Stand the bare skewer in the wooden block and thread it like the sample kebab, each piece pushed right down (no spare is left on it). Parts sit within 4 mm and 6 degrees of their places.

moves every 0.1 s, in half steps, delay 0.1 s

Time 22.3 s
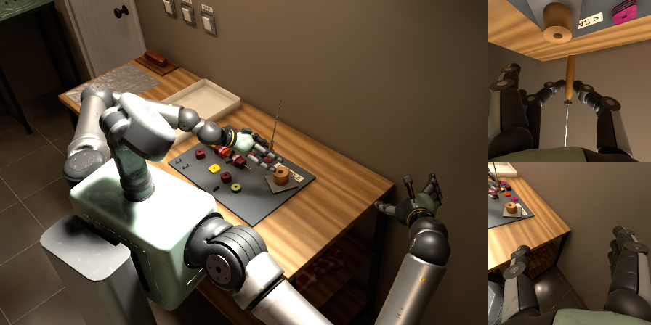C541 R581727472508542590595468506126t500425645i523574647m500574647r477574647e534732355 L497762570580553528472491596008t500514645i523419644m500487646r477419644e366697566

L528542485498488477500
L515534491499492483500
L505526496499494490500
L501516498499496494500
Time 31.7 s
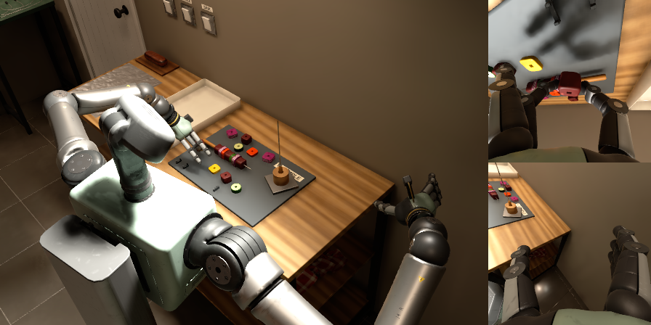C541 R580727472508542590595468506126t500425645i523574647m500574647r477574647e535732356 L431781610548587511472503596029t500524644i523412641m500478646r477412641e340695557

L552422467e523470508
L558426464
L561426463
L562432461
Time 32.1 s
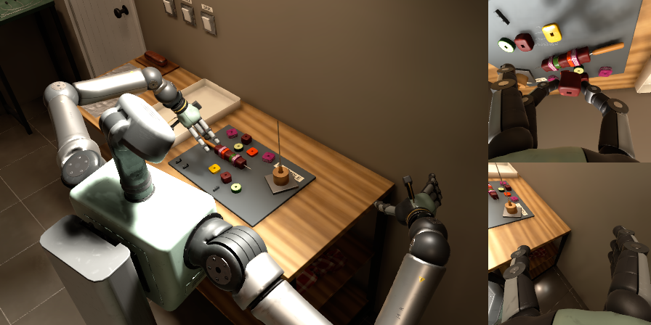C541 R581727472508542590595468506126t500425645i523574647m500574647r477574647e535732356 L443764603548587511472503596029t500524644i523413641m500478646r477413641e344688558

L565436461
L569434458
L570436457500502500500e556458509
L569438458
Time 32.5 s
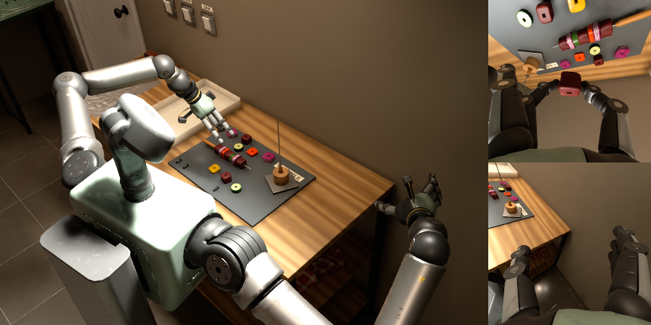C541 R580727472508542590595468506126t500425645i523574647m500574647r477574647e535732356 L457749595548587511472503596029t500524644i523413641m500478646r477413641e353682561

L571438459
L569442458
L569444458
L572444458
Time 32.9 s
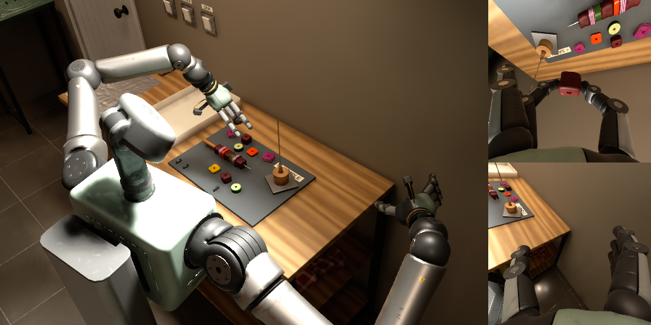C541 R581727472508542590595468506126t500425645i523574647m500574647r477574647e535732355 L473737586547587511472503596029t500524644i523413641m500478646r477413641e365673562

L574444457e572460491
L573450456
L573452456
L564462462
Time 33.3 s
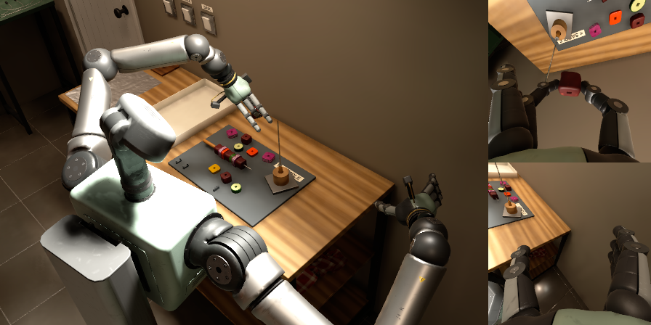C541 R581727472508542590595468506126t500425645i523574647m500574647r477574647e535732356 L489725576547587511473503596029t500524644i523413641m500478646r477413641e381665560

L553474469501502498500
L536486477
L522494483
L510500492
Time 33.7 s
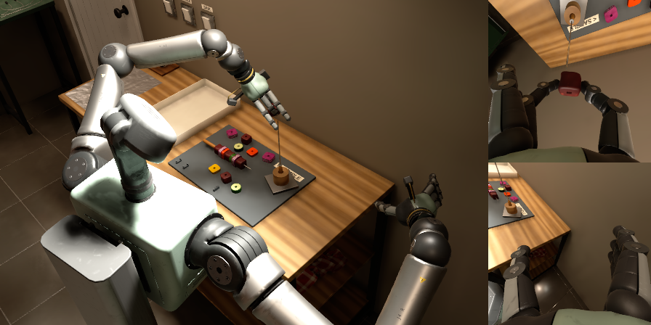C541 R581727472508542590595468506126t500425645i523574647m500574647r477574647e535732355 L502719569548587511473503596029t500524644i523413641m500478646r477413641e392661557

L502500497
L499500497
hold
hold
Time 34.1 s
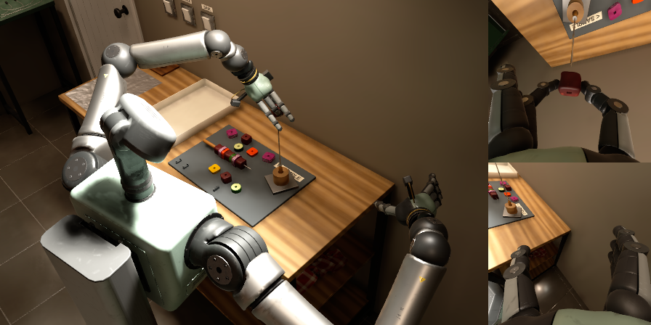C541 R581727472508542590595468506126t500425645i523574647m500574647r477574647e535732355 L504720568548587511473503596029t500524644i523413641m500478646r477413641e395661557

hold
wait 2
L494498501
hold
hold
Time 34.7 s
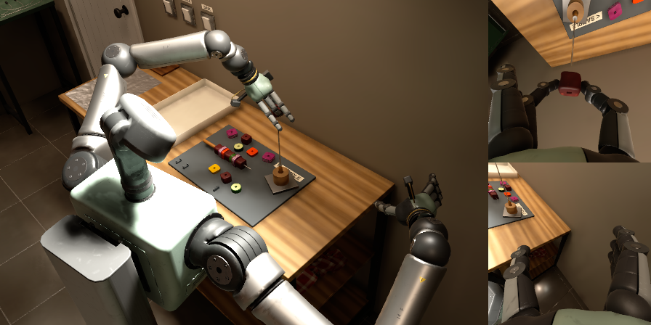C541 R581727472508542590595468506126t500425645i523574647m500574647r477574647e535732355 L503720568548587511473503596029t500524644i523413641m500478646r477413641e394661557

L496498500
hold
L496500500
L497510498
L497520498
L497522498
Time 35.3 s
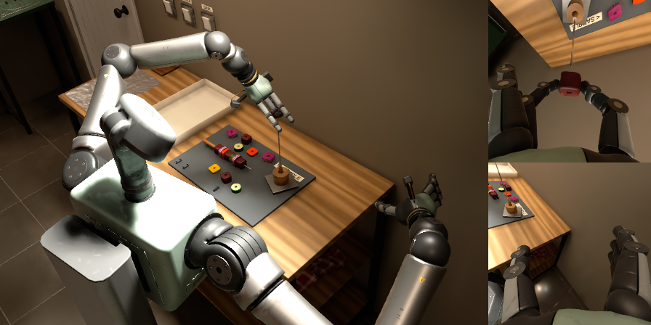C541 R581727472508542590595468506126t500425645i523574647m500574647r477574647e535732355 L503722568548587511473503596029t500524644i523413641m500478646r477413641e394663558

L497520498e503504502
L496520500
L496518500
L497524501
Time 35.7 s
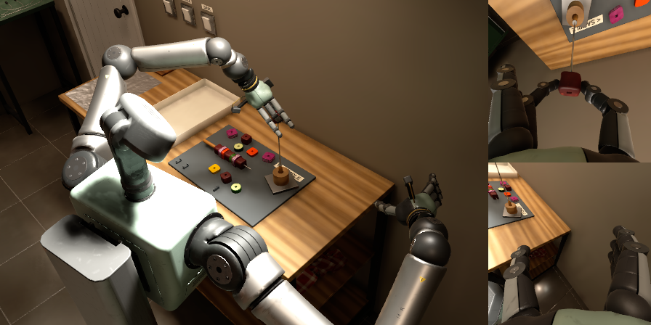C541 R581727472508542590595468506126t500425645i523574647m500574647r477574647e534732355 L503726568548587511473503596029t500524644i523413641m500478646r477413641e394663558

L497532501
L496544500
L496554500
L496568500
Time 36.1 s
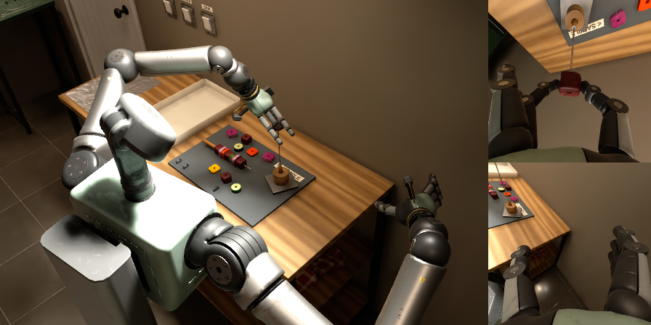C541 R581727472508542590595468506126t500425645i523574647m500574647r477574647e534732355 L503735568548587511473503596029t500524644i523413641m500478646r477413641e394667560

L497580501
L497584501e511538509
L496584500500500500500
L497584498
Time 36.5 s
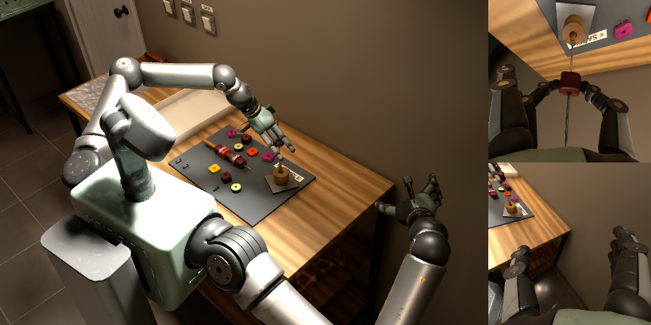C541 R581727472508542590595468506126t500425645i523574647m500574647r477574647e535732355 L503754568548587511473503596029t500524644i523413641m500478646r477413641e395678563

L497584498
L496570500
L496552500
L497532501
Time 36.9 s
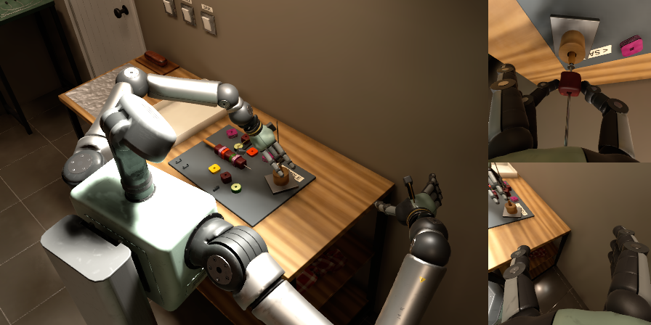C541 R581727472508542590595468506126t500425645i523574647m500574647r477574647e535732355 L503769568548587510473503596029t500524644i523413641m500478646r477413641e397685564

L496520500
L497510501
L497504501
hold
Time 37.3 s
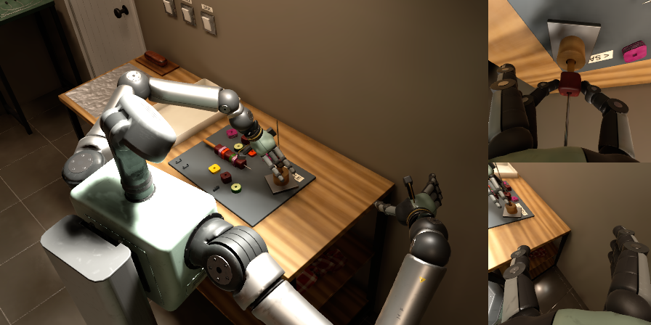C541 R581727472508542590595468506126t500425645i523574647m500574647r477574647e535732355 L504773568548587511473503596028t500524644i523413641m500478646r477413641e397688565

hold
Lt500497500m500505499
L497498501t500501500m500501500
Lm500499500
hold
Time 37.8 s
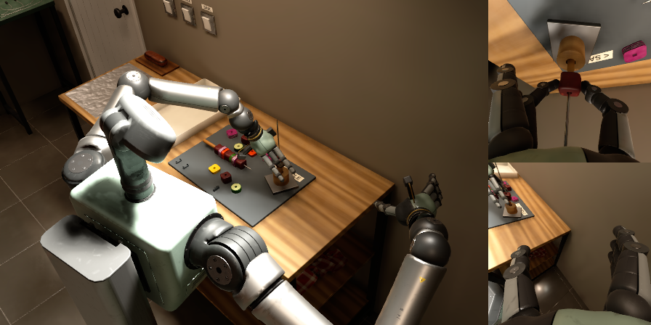C541 R581727472508542590595468506126t500425645i523574647m500574647r477574647e535732355 L503773568548587510473503596030t500525645i523413641m500477646r477413641e397688565

Lt500501500m500499500
L497498498t500501500m500499500
Lt500505500i500499499m500495500r500499499
Lt500510500i500492494m500490500r500492494
Lm500490500
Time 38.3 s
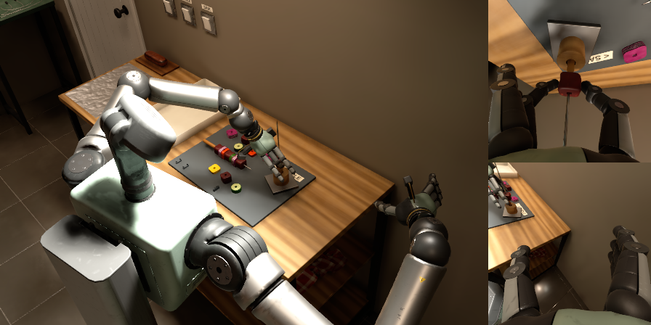C541 R581727472508542590595468506126t500425645i523574647m500574647r477574647e535732355 L503773568548587510473503596036t500528645i523413641m500474647r477413641e397688565

Li500490492m500493500r500490492
L488496497i500490492r500490492
L473492495e482492503
L453484496500496500500e462484504
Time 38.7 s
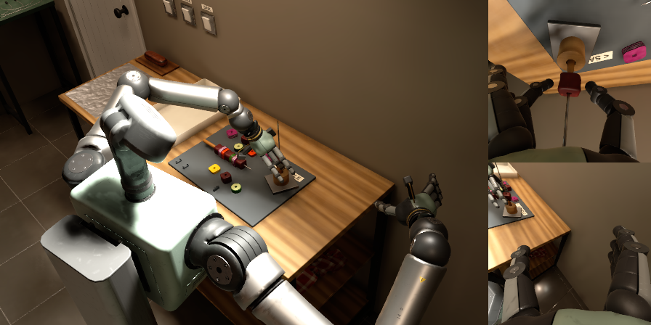C541 R581727472508542590595468506126t500425645i523574647m500574647r477574647e535732355 L503773568548587510473503596052t500535645i523403634m500466647r477403634e396688565

L436476500500492500500
L427468515500486500500i500499499r500499499
L422462534500480500500i500499499r500499499
L432464552500474500500
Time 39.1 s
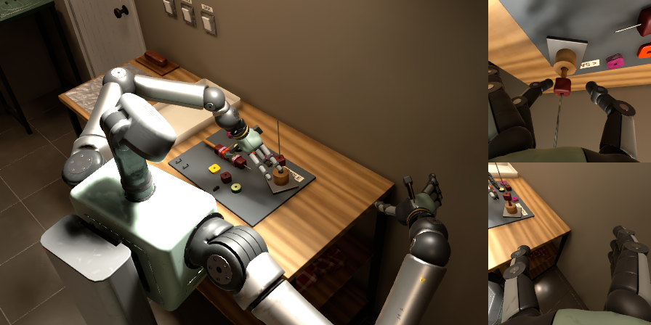C541 R581727472508542591595468506126t500425645i523574647m500574647r477574647e534732355 L490768569547587514467503594052t500536645i523398630m500466647r477398630e384685566

L444470566500470500500
L466480573500468500500e485490498
L485492573501466498500e508490498
L502504568503464499500e532502501
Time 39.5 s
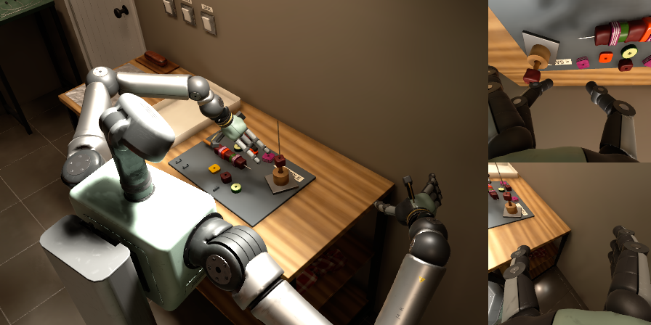C541 R580727472508542590595468506126t500425645i523574647m500574647r477574647e534732355 L479762583544587523448503585053t500536645i523398629m500466647r477398629e375683565

L512516560502464501500e548508502
L526528549501464498500
L533540542501464498500
L541552528503464499500
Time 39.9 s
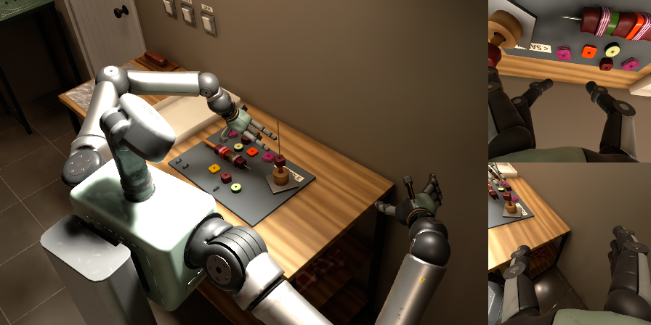C541 R581727472508542590595468506126t500425645i523574647m500574647r477574647e535732355 L482765597536587535427503568053t500536645i523398629m500466647r477398629e384684566

L547560520503464499500
L542560508501470498500
L533554500501478498500
L520542498503484499500
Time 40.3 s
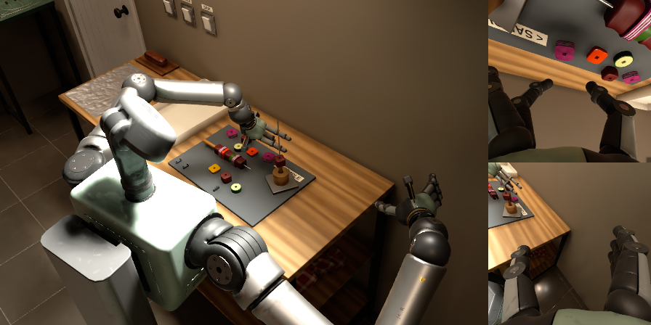C541 R581727472508542590595468506126t500425645i523574647m500574647r477574647e535732355 L491778602527586543412504547053t500536645i523398629m500466647r477398629e402692564

L509528496501488498500
L502516497
L499508497500498500500
L497502501
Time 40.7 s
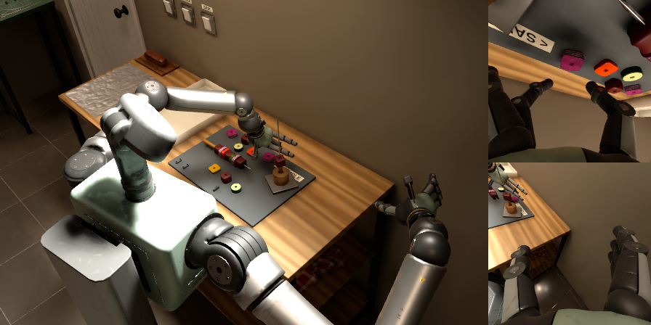C541 R581727472508542590595468506126t500425645i523574647m500574647r477574647e534732355 L495785601523586545408504539053t500536645i523398629m500466647r477398629e408697562

hold
hold
L497514498500496500500e513504494
L497528498500494500500
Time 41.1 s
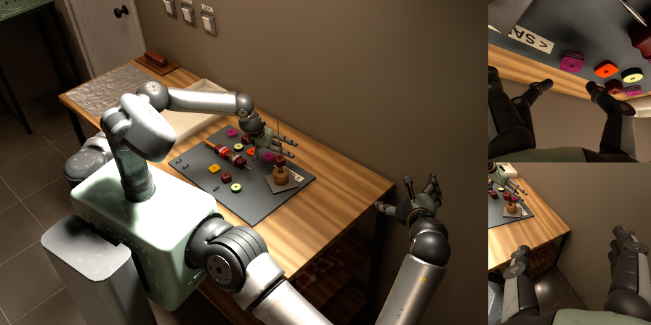C541 R581727472508542590595468506126t500425645i523574647m500574647r477574647e534732355 L495786601522586546408504538053t500536645i523398629m500466647r477398629e409697562

L499536497500492500500
L499536497500492500500
L497528498
L498518499501498498500t500499500m500502500
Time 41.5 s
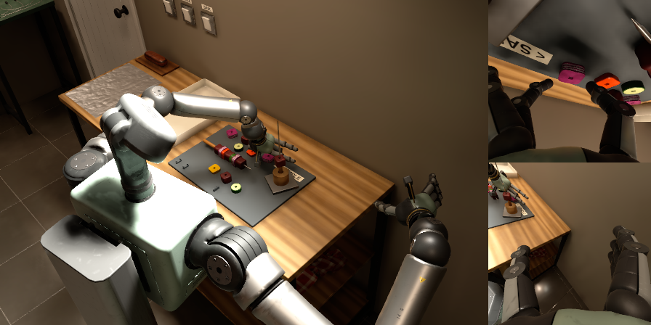C541 R581727472508542590595468506126t500425645i523574647m500574647r477574647e535732355 L495793601520586547406503533053t500536645i523398629m500466647r477398629e413701561

L498510499t500495500m500505500
L497504498t500492500m500509500
Lt500495500m500505500
Lt500495500m500505500
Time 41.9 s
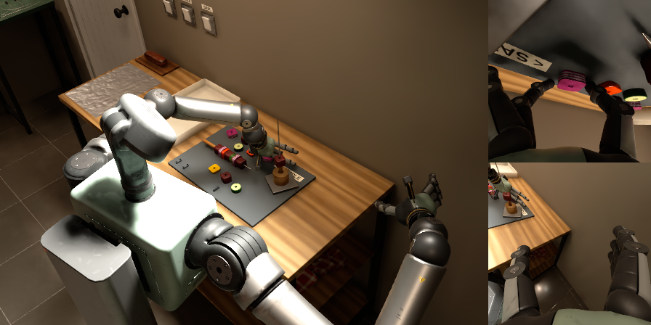C541 R581727472508542590595468506126t500425645i523574647m500574647r477574647e535732355 L495796601520586547405504532046t500533645i523398629m500469647r477398629e413703560

Lt500495500m500504500
Lt500499500m500502500
Lt500497499i500502502m500507498r500502502
Lt500495499i500506505m500511497r500506505
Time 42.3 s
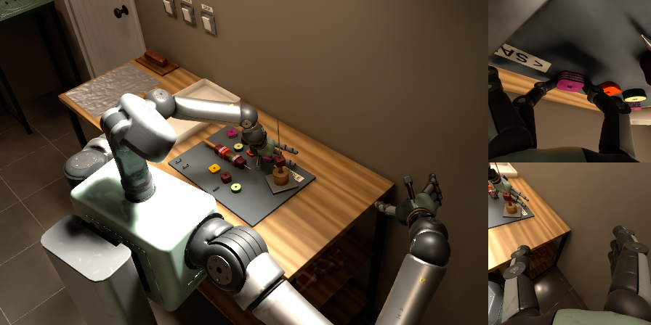C541 R581727472508542590595468506126t500425645i523574647m500574647r477574647e535732355 L495796601520586547405504532039t500529645i523398629m500473647r477398629e413703560

Lm500510497
Lt500493499i500506505m500510498r500506505
L497496501i500506505r500506505
L497486501i500507505r500507505
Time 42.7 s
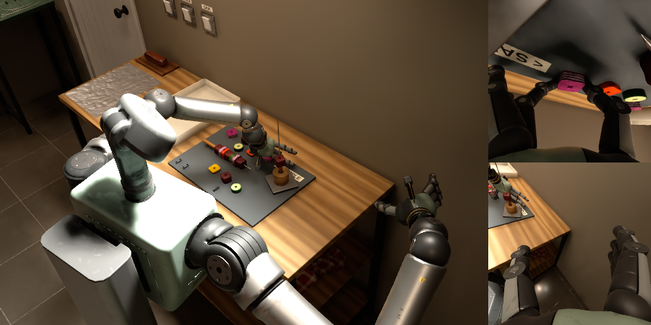C541 R581727472508542590595468506126t500425645i523574647m500574647r477574647e535732355 L495796601520586547405504532036t500529645i523404634m500475646r477404634e413703560

L497472501i500507505r500507505
L499452502500504500500i500507504r500507504
L501432503500506500500i500507504r500507504
L504414505500510500500i500507504r500507504e493452503
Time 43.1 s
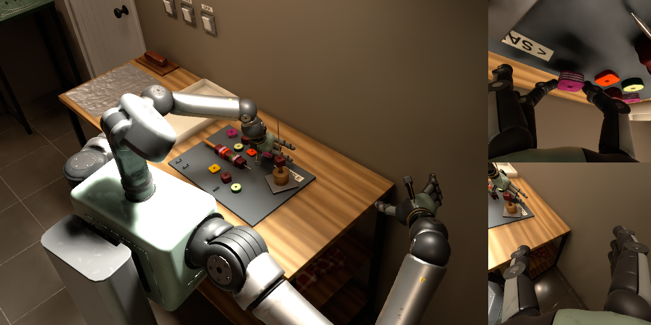C541 R581727472508542590595468506126t500425645i523574647m500574647r477574647e535732355 L495789601520586547406504534036t500528645i523412640m500475647r477412640e412700561

L505404508500512500500i500507504r500507504e490444501
L506402506500516500500e488446500
L510400504500518500500
L508402498500518500500
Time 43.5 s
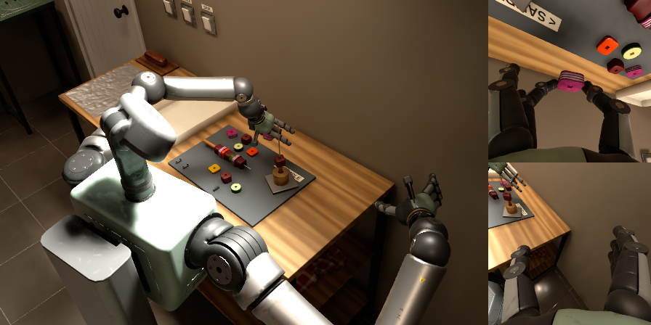C541 R581727472508542590595468506126t500425645i523574647m500574647r477574647e534732355 L497768603525586545410503544036t500528645i523419644m500475647r477419644e408688562

L511398493500520500500
L509404486499522502500
L508404479498524499500e486452491
L507408467500526500500e485450490
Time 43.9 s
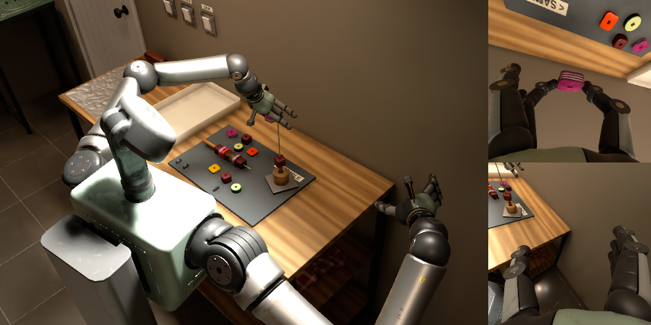C541 R581727472508542590595468506126t500425645i523574647m500574647r477574647e535732355 L500747600532586540418503558036t500528645i523420644m500475647r477420644e405678561

L506410457500528500500
L506420445500528500500
L503428436500526500500
L502438426500526500500
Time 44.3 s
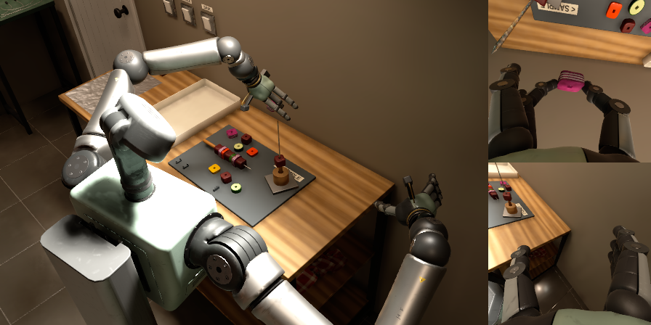C541 R581727472508542590595468506126t500425645i523574647m500574647r477574647e534732355 L502729590539586533432503574036t500528645i523420644m500475647r477420644e400668559

L501452420498526499500
L502470426498522499500
L501486439500516500500
L501496453500512500500e502490494
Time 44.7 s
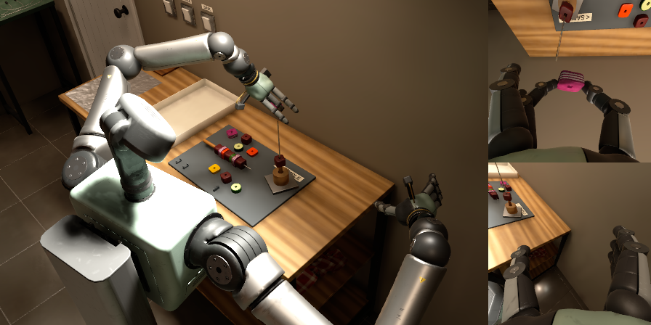C541 R581727472508542590595468506126t500425645i523574647m500574647r477574647e534732355 L503720573545586526446503584036t500528645i523420644m500475647r477420644e397663558

L500502469500508500500
L499504483
L498500492498502499500
L498500496
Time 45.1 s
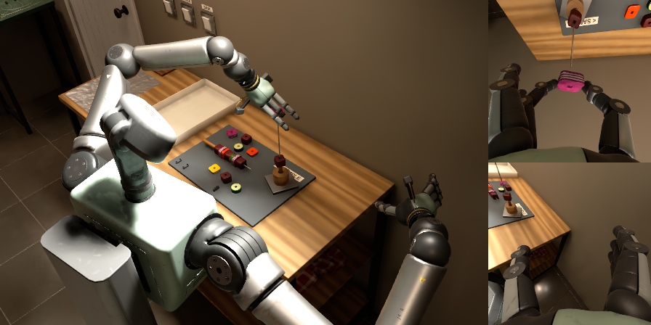C541 R581727472508542590595468506126t500425645i523574647m500574647r477574647e535732356 L503721567546586524450503587036t500528645i523420644m500475647r477420644e397662557

hold
hold
hold
L496508500
L496518500
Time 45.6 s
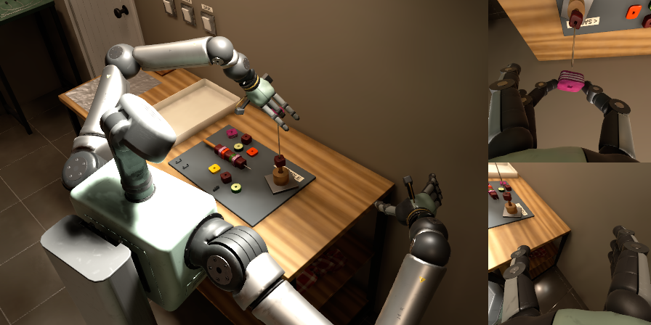C541 R581727472508542590595468506126t500425645i523574647m500574647r477574647e535732356 L503721567546586523451503587036t500528645i523420644m500475647r477420644e397662557

L496522500
L497520501
L497518501
L496520500
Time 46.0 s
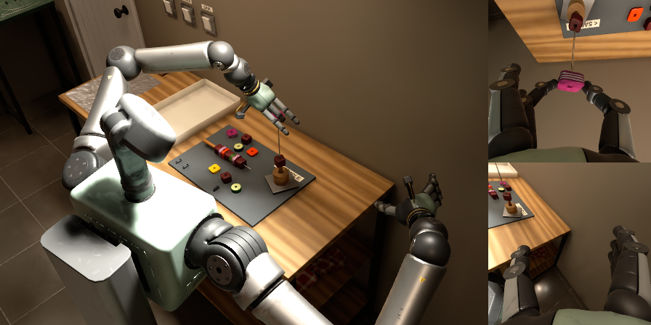C541 R581727472508542590595468506126t500425645i523574647m500574647r477574647e535732355 L503725567546586523451503587036t500528645i523420644m500475647r477420644e397665558

L496524500
L496532500
L496544500
L496558500
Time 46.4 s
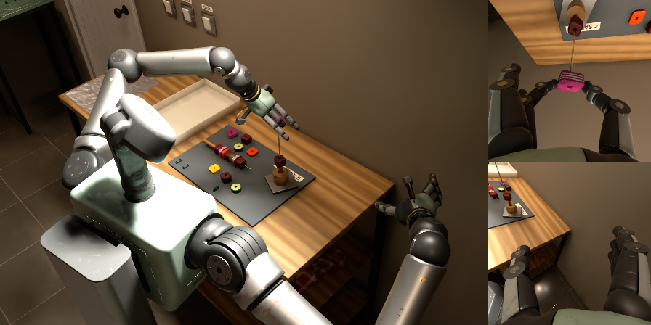C541 R581727472508542590595468506126t500425645i523574647m500574647r477574647e535732355 L503731567546586523451503587036t500528645i523420644m500475647r477420644e397668559

L497572501
L497584501e508536510
L496590500e511540509
L497588498
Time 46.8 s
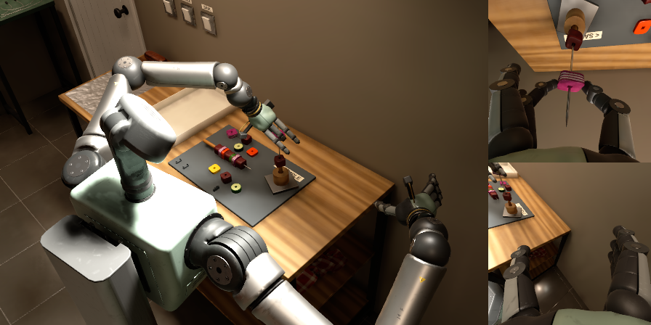C541 R581727472508542590595468506126t500425645i523574647m500574647r477574647e535732355 L503747568546586523451503587036t500528645i523420644m500475647r477420644e398675562

L497576498
L496554500
L496536500
L497520501
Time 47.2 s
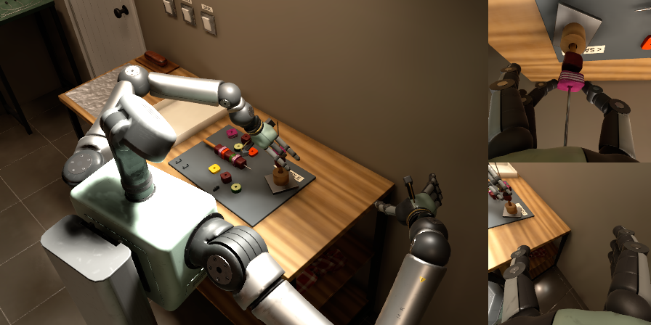C541 R581727472508542590595468506126t500425645i523574647m500574647r477574647e535732355 L503763568546586523451503587036t500528645i523420644m500475647r477420644e399684564

L498510499
L497504498
hold
L497500501
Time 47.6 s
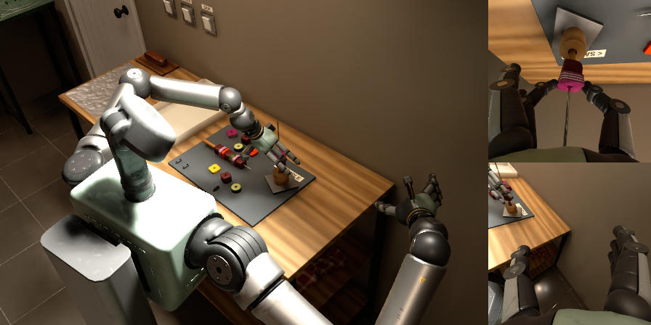C541 R581727472508542590595468506126t500425645i523574647m500574647r477574647e534732355 L504766568546586523451503587036t500528645i523420644m500475647r477420644e399686564

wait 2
Lt500495499m500507499r500501500
L496498500t500498500m500502500
Lt500501500m500499500r500499500
Lr500499500
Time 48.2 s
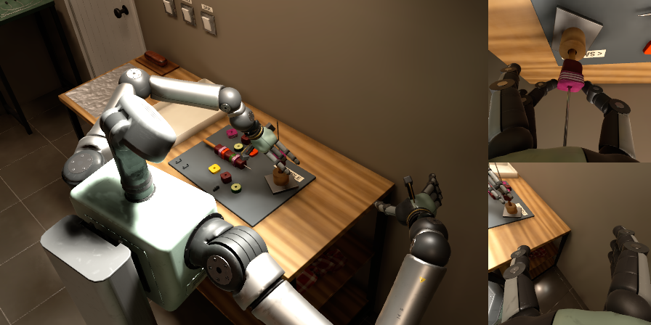C541 R581727472508542590595468506126t500425645i523574647m500574647r477574647e535732355 L503766568546586523451503587037t500528645i523420644m500474647r477421645e399686564

L498498499t500501500
Lt500501500m500499500
Lt500504500m500497500
Lt500508500i500493496m500493500r500493496
Li500487492r500488493
L498498499t500505500i500483489r500487492
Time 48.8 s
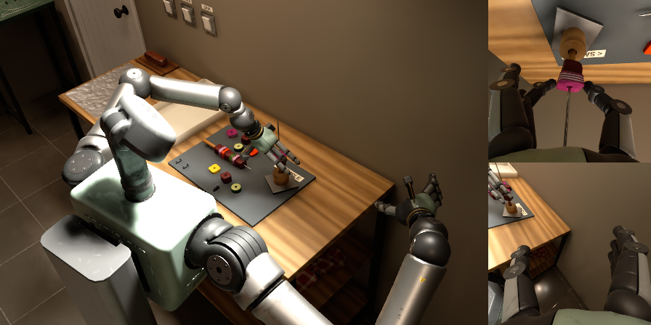C541 R581727472508542590595468506126t500425645i523574647m500574647r477574647e535732355 L503766568546586523451503587044t500532645i523419644m500470647r477419644e399686564

Lt500502500i500487491r500489492
Li500489492r500492494
L497498501r500491493
Lr500493494
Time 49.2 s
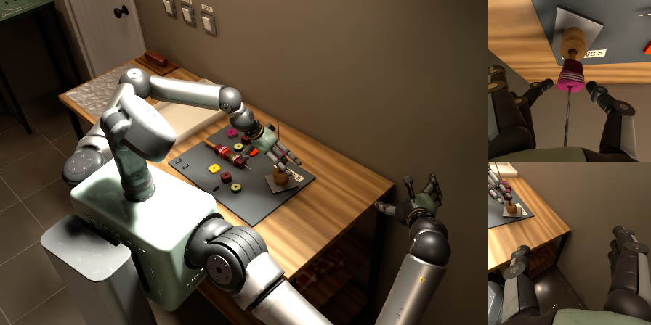C541 R581727472508542590595468506126t500425645i523574647m500574647r477574647e535732355 L504766568546586523451503587053t500536645i523402633m500466647r477405635e399686564

L490496496i500498498
L479494492
L463488491
L447484495
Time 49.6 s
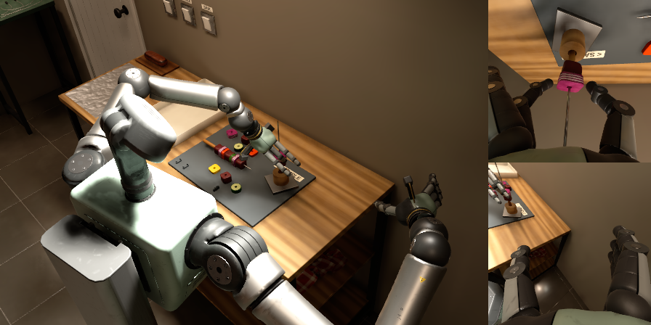C541 R581727472508542590595468506126t500425645i523574647m500574647r477574647e534732355 L501766567546586523451503587053t500536645i523398630m500466647r477398630e395685565

L435482509e445486505
L428484532
L431490556t500499500m500501500
L441500574
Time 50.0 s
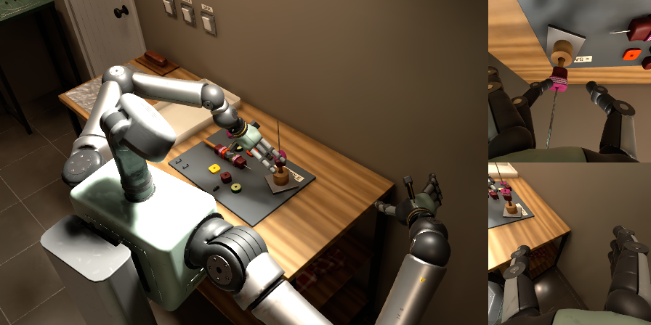C541 R581727472508542591595468506126t500425645i523574647m500574647r477574647e534732356 L489762569546585523451503587053t500536645i523398629m500466647r477398629e384684566

L456510581499502502500
L467520586501504503500
L479528586502504501500
L487534584500504500500e503516502
